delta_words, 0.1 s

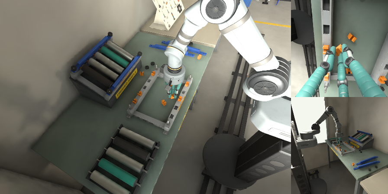R 83 712 536, 0 100 1, -94 0 -33, 19. Base. Camera 799, -8 80 60, 100 10 0

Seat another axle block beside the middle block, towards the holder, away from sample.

R right 6 up 13 near 31 ccw 18 close 8 B500500500
